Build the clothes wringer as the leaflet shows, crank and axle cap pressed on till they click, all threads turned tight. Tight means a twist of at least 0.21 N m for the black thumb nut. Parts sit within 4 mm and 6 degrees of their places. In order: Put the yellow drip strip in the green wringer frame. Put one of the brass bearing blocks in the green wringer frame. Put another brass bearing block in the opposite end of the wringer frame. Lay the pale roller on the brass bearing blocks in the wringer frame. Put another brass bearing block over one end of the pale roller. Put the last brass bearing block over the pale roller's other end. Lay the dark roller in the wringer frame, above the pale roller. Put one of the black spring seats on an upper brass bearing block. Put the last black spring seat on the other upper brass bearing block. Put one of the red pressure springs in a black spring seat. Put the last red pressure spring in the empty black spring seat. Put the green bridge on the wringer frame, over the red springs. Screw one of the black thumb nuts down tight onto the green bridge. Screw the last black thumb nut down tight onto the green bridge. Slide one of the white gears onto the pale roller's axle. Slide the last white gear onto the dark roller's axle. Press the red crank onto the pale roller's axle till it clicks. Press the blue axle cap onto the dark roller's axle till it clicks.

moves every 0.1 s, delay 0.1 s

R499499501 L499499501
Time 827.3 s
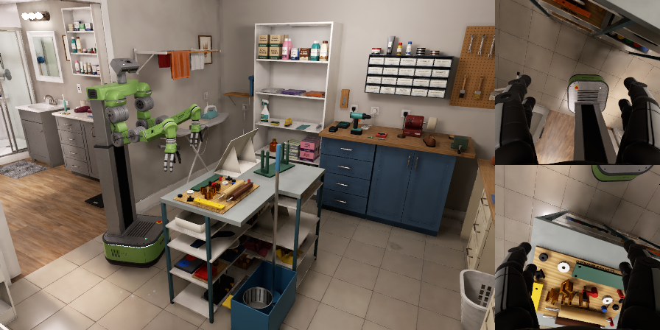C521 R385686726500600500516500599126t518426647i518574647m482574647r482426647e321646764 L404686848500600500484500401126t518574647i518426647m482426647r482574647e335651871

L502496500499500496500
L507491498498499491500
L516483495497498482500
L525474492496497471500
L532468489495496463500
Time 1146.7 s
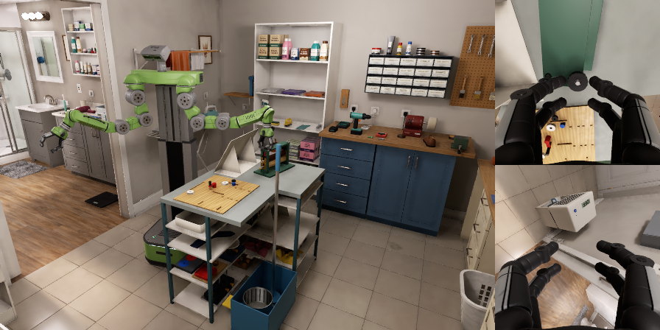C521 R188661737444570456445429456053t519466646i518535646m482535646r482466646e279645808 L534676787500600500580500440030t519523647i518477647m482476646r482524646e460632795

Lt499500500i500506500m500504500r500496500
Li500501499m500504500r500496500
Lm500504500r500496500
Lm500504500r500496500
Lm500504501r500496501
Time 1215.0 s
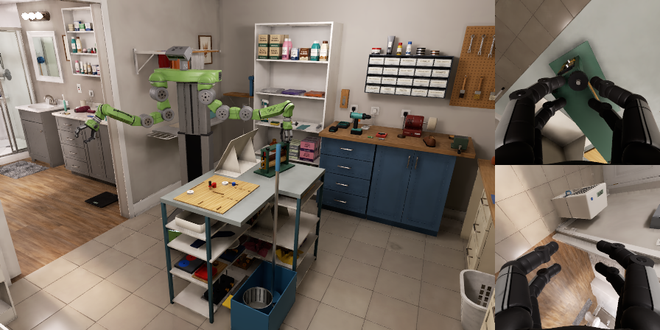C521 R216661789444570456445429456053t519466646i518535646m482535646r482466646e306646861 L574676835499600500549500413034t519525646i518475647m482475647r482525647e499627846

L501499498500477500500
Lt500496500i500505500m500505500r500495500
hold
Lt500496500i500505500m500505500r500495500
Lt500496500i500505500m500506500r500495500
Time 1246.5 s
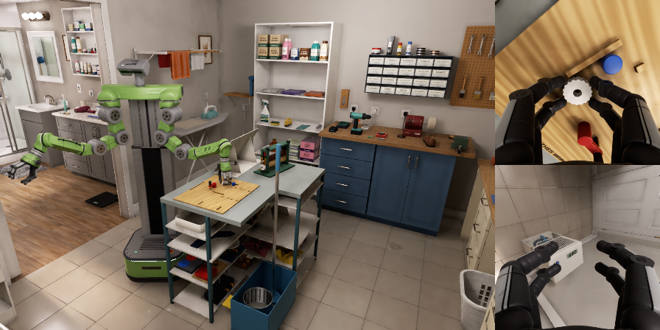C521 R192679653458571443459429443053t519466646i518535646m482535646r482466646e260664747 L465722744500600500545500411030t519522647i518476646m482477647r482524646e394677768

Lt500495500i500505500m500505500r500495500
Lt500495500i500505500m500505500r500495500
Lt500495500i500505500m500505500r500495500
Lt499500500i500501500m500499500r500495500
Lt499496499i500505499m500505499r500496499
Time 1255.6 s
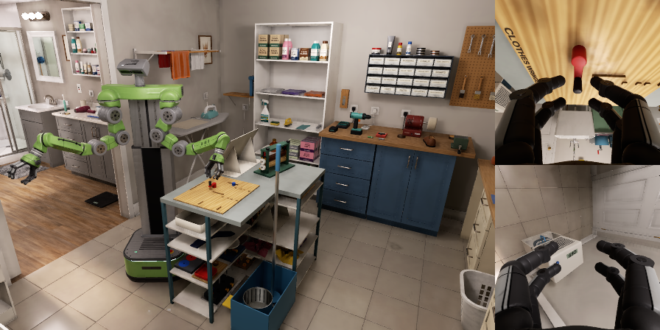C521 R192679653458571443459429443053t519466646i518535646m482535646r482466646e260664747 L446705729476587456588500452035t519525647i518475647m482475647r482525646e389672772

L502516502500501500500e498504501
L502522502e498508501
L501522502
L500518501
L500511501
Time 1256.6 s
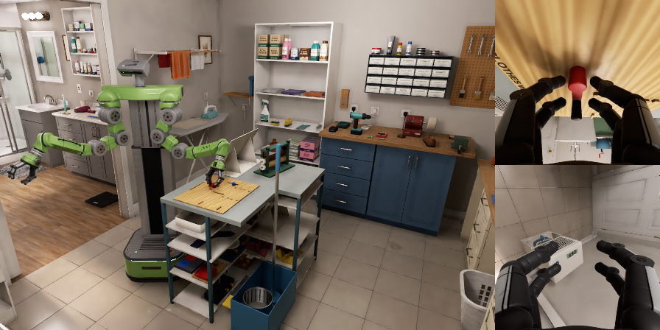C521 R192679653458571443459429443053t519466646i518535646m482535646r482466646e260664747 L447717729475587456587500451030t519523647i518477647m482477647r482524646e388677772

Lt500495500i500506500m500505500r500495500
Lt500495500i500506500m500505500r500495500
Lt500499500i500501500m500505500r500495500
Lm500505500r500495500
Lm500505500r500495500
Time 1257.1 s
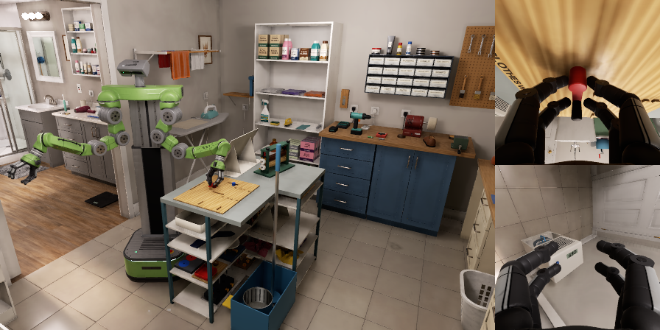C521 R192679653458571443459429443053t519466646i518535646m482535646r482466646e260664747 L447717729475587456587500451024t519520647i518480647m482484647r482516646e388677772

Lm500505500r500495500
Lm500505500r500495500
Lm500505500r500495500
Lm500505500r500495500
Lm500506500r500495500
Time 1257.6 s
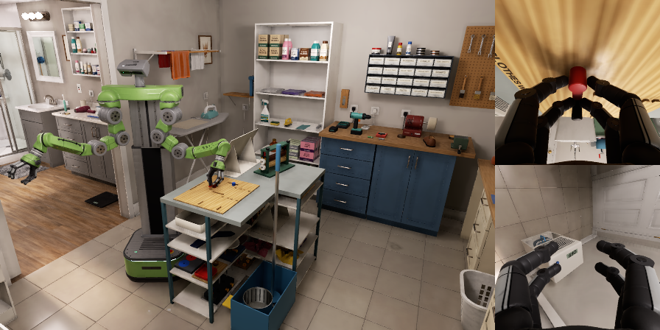C521 R192679653458571443459429443053t519466646i518535646m482535646r482466646e260664747 L447717729475587456587500451024t519520647i518480647m482490647r482510647e388677772

Lm500506500r500494500
Lt500493498i500510497m500509496r500491496
Lt500482493i500525489m500523486r500477487
Lt500473487i500537480m500536475r500465476
Lt500472485i500539477m500539472r500461472
L500500501
L500499501
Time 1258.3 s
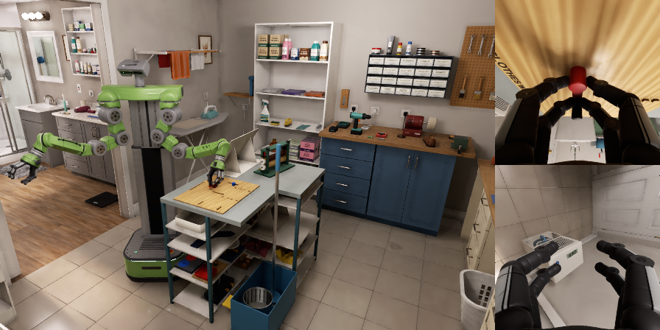C521 R192679653458571443459429443053t519466646i518535646m482535646r482466646e260664747 L447717729475586456587500451019t519517646i518482646m482491648r482509647e388677772

L500496501t500476488i500535480m500537474r500464475
L500488501t500481492i500528486m500530481r500471482
L501481502500500499500
L506477505503501498500
L513477509507502496500
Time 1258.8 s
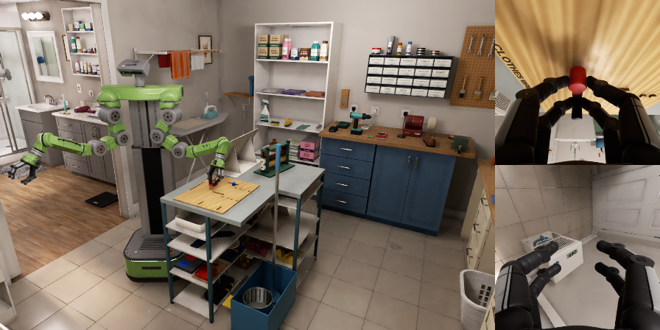C521 R192679653458571443459429443053t519466646i518535646m482535646r482466646e260664747 L447713729476587456587500451019t519517646i518482646m482491648r482509647e389675772

L527484517515503491500
L540492525522503486500
L548497530527504483500t499479490i500530485m500532480r500469480
L552500533529504481500t499477489i500533482m500535477r500466477
L553502534530504480500t500474487i500537479m500538473r500463474
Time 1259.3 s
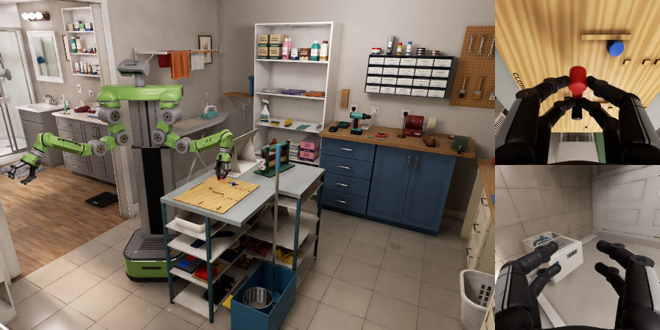C521 R192679653458571443459429443053t519466646i518535646m482535646r482466646e260664747 L465706741494599490584500446019t519517646i518482646m482491648r482509647e399665768

L552504534529504480500t500473486i500538478m500539471r500461472
L552506534529504479500
L553508534529505478500
L553509534528505477500
L552510534527505477500
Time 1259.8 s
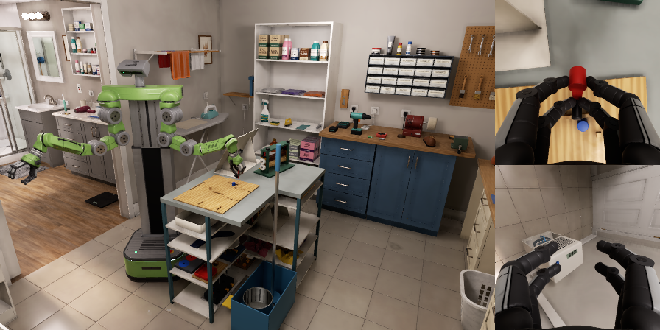C521 R192679653458571443459429443053t519466646i518535646m482535646r482466646e260664747 L493709760528588539580501440019t519517646i518482646m482491648r482509647e406671763

L549512533526505478500
L545514529524505479500
L533514521517504484500
L521512513511503489500
L510507507
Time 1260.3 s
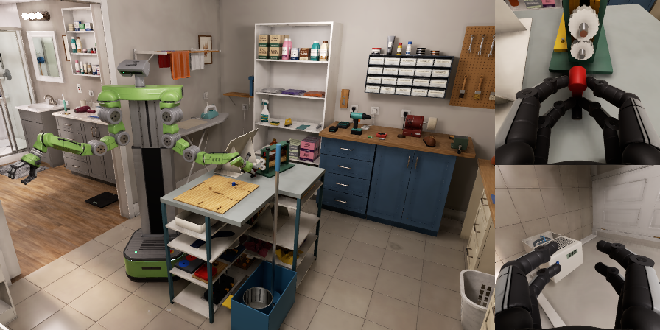C521 R192679653458571443459429443053t519466646i518535646m482535646r482466646e260664747 L515714775554554564576501435018t519517646i518482646m482491648r482509647e410679762

hold
Lt500476488i500535481m500536475r500464475
Lt500481492i500528487m500530482r500471482
Lm500530481
L501499503
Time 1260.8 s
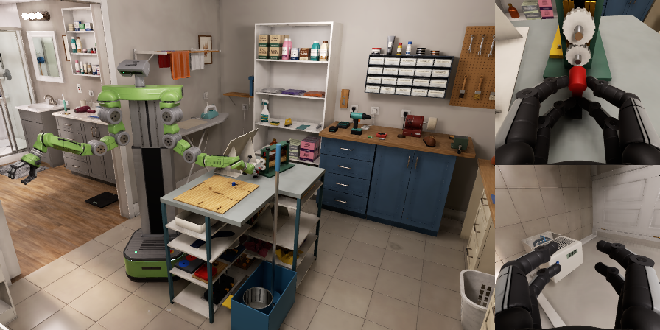C521 R192679653458571443459429443053t519466646i518535646m482535646r482466646e260664747 L517716776556551565576500435019t519517646i518482646m482491648r482509647e410680762

L503498506
L505497508499500500500
L506497509
L506498508
L504499506
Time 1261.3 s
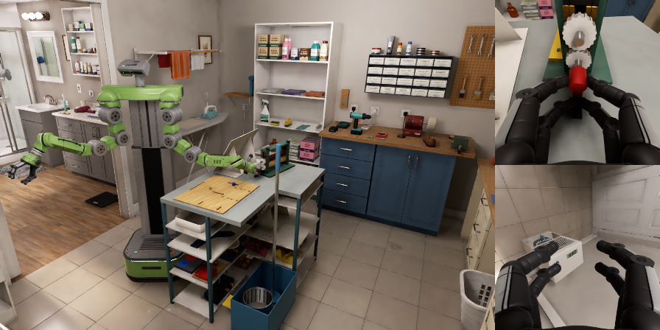C521 R192679653458570443459429443053t519466646i518535646m482535646r482466646e260664747 L519715779556551565576500435019t519517646i518482646m482491648r482509647e411680763

L502499504
L501499503
hold
hold
hold
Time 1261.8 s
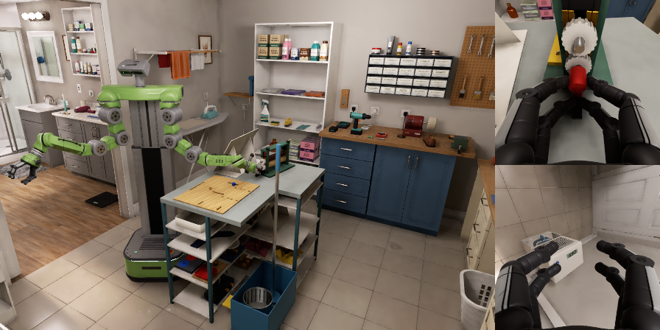C521 R192679653458571443459429443053t519466646i518535646m482535646r482466646e260664747 L521715780556551565576500435019t519517646i518482646m482491648r482509647e412679763

L501499502t499480491i500529486m500531480r500469480
L502499504
L504499506
L505500507
L505500507
L504500506
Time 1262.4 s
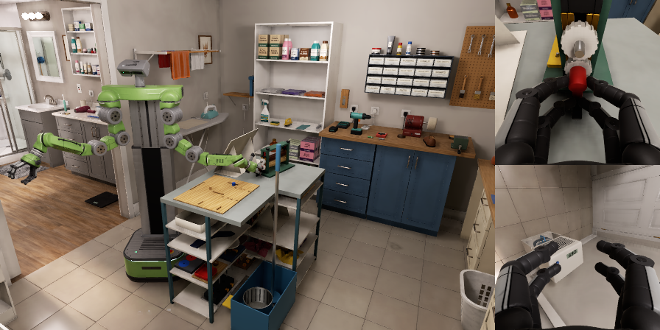C521 R192679653458571443459429443053t519466646i518535646m482535646r482466646e260664747 L522715782556551565576500435019t518517646i518482646m482491648r482509647e413679764

L506499508t500477489i500534482m500536476r500465476
L507500510500500500500t500474487i500537479m500539472r500462473
L508500511t500471485i500540476m500542469r500459469
L509500512t500471484i500541475m500541469r500460470
L510500512
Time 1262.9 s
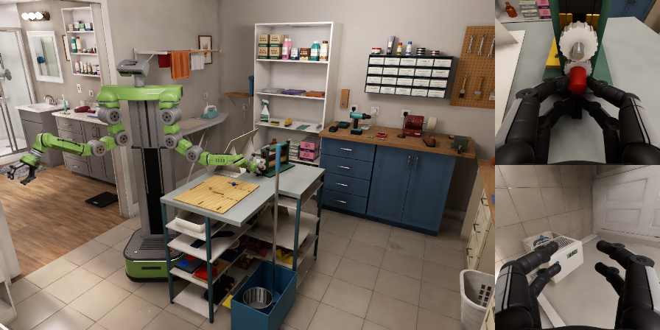C521 R191680653458571443458429443053t519466646i518535646m482535646r482466646e260665747 L523715783556552564575500434018t518517646i518483646m482491647r482509647e414679764

L510500512
L510500513
hold
L510500513
hold
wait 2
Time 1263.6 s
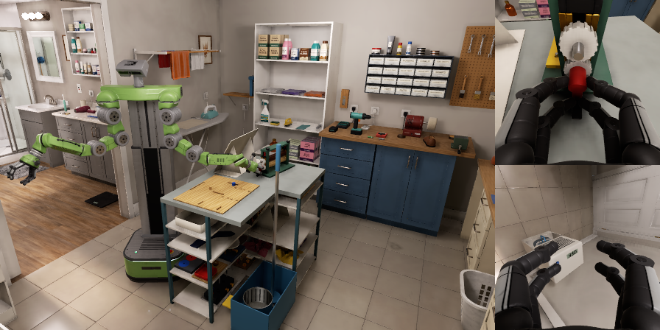C521 R191680653459571443458429443053t519466646i518535646m482535646r482466646e260665747 L523715783556553564576500434018t519517646i518482646m482491647r482509647e415679764

L509500513
L508500511501500499500
L506500508
L503499506
L500499503
L499499501
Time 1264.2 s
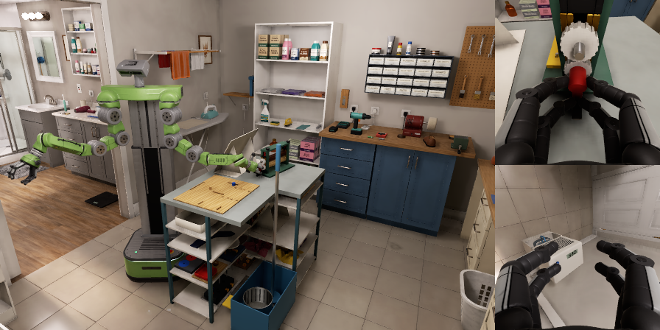C521 R192679653459571443459429443053t519466646i518535646m482535646r482466646e260665747 L522715783556552564575500434018t519517646i518483646m482491647r482509647e413679764

L498499499
L497499498
L496499498
L496499498
Lt500477489i500534482m500535477r500466477
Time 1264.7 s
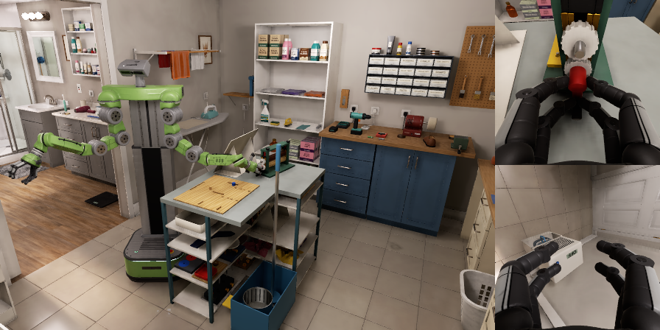C521 R192679653458570443459429443053t519466646i518535646m482535646r482466646e260664747 L522715782556552565576500434018t519517646i518483646m482491647r482509647e413679764

hold
Lt500474487i500538479m500538473r500463474
Lt500471485i500541475m500541469r500460470
hold
L500499501
L502499503t500478489i500533483m500533479r500468479
L502499503t500492497i500512496m500512495r500488495
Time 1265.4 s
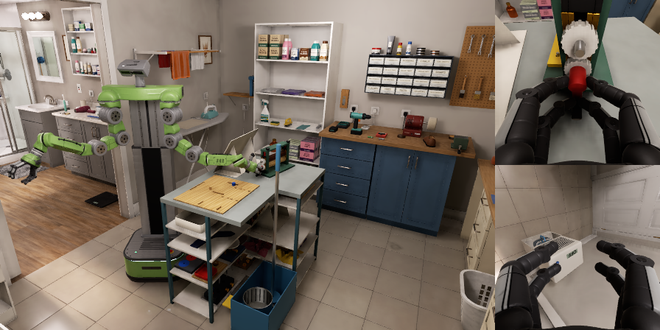C521 R192679653458570443459429443053t519466646i518535646m482535646r482466646e260664747 L522715782556552565576500434018t519517646i518482646m482491647r482509647e413679764

Lt500501500i500499500m500499500r500501500
Lt500501500i500499500m500498500
Lt500501500i500499500m500497500r500503500
Lt500502500i500499500m500496500r500503500
Lt500505500i500495500m500493500r500509500
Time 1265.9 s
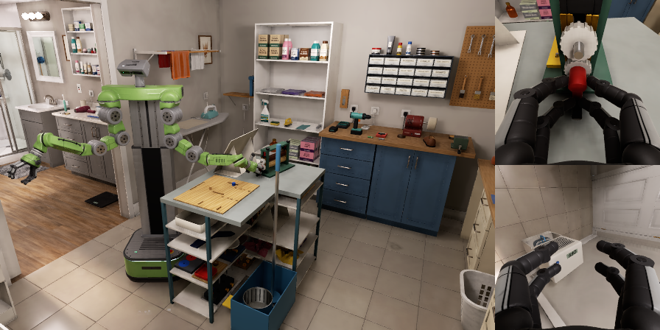C521 R192679653458570443459429443053t519466646i518535646m482535646r482466646e260664747 L522715782556552565576500434024t519520646i518480647m482489647r482510647e413679764

Lt500511500i500490500m500485499r500519499
Lt500508500i500493500r500515499
Lt500503501i500498500r500509500
L499500500t500498500m500496500r500502500
L494500495m500499500
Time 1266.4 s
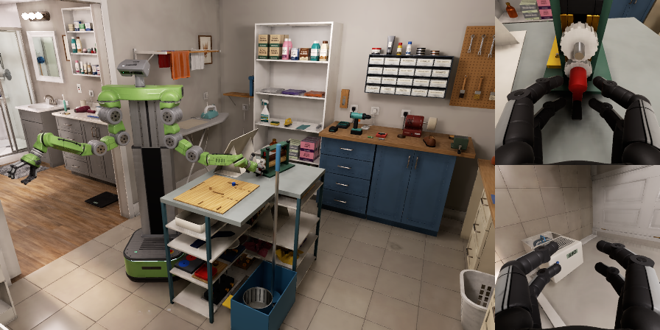C521 R192679653458570443459429443053t519466646i518535646m482535646r482466646e260664747 L522715782556552565576500434041t519529647i518472647m482475647r482526646e413679764

L488499488499499501500
L483494482495491503500
L482489479491481506500
L484488482486473508500
L488490485482467509500t499498500i500502500m500502500r500498500
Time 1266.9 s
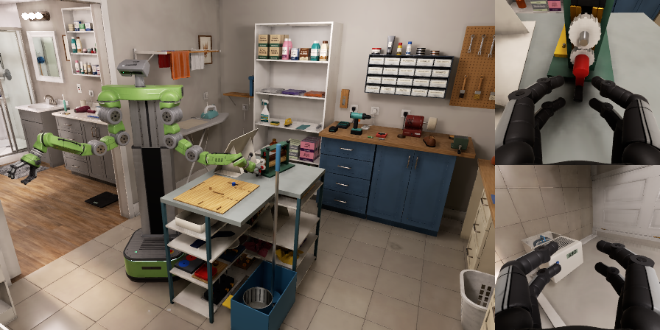C521 R192679653458571443459429443053t519466646i518535646m482535646r482466646e260664747 L516713776546558568583499444037t519527646i518473647m482474647r482527647e415676760

L489493488479464507500t499493498i500511497m500510497r500490497
L489494490478464505500t500499500i500502500m500501500r500498500
L488495491478464502500t500492498i500512497m500511497r500489497
L487495491478464500500t500502501i500496501m500496501r500504501
L486496490478464497500m500496501r500504501
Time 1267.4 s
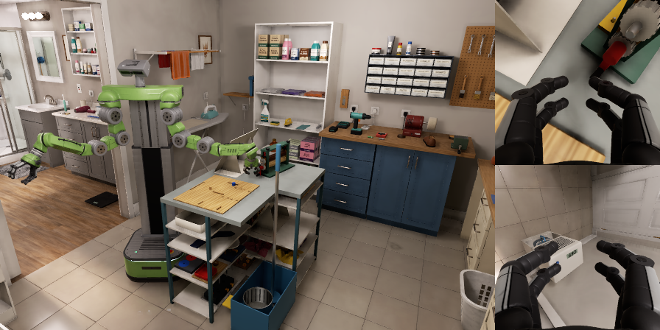C521 R192679653458570443459429443053t519466646i518535646m482535646r482466646e260664747 L508710768497585553600498508022t518520645i518482645m482481645r482519645e437658757

L486496490478464494500
L486496491480464491500
L485497491481464489500e483513518
L484497491483464487500e473519516
L484497490484465485500
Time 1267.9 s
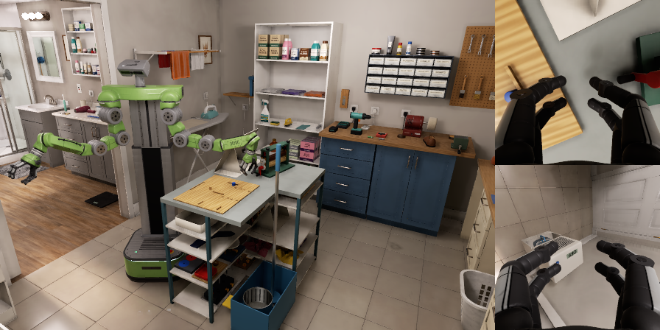C521 R192679653458570443459429443053t519466646i518535646m482535646r482466646e260664747 L501709761490599514574498567032t518524646i518476646m482476646r482524646e430662766

L484498490487465483500
L484498489489465482500
L483499489492465481500
L483498488494464480500
L484498487497464479500
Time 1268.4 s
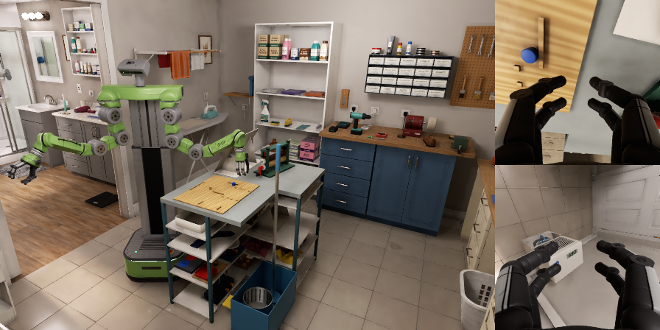C521 R192679653458570443459429443053t519466646i518535646m482535646r482466646e260664747 L493709754521598498520498598032t518524646i518476646m482476646r482524646e410683768

L484498487500464479500
L485498487502464479500
L485498486505464480500
L486499486508464481500
L486500485510464482500
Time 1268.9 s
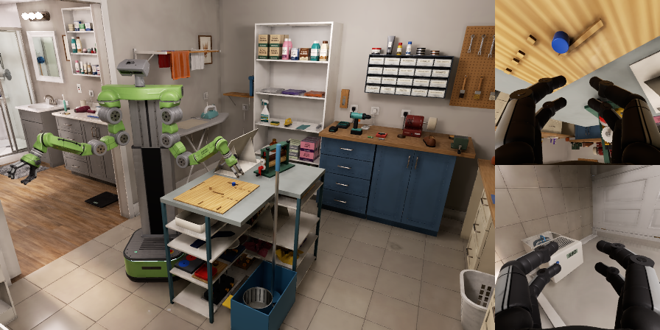C521 R192679653458571443459429443053t519466646i518535646m482535646r482466646e260664747 L487708748548585521463499593032t518524646i518476646m482476646r482524646e396691765

L487500485512465483500
L488500485514466485500
L491499488513471488500
L493499492510479492500
L496498497505489496500
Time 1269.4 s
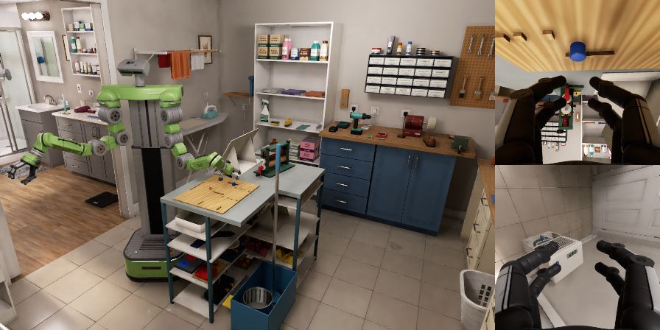C521 R192679653458571443459429443053t519466646i518535646m482535646r482466646e260664747 L480707742543562566417500555032t518524646i518476646m482476646r482524646e400688752

hold
hold
L500500502500500500500
hold
hold
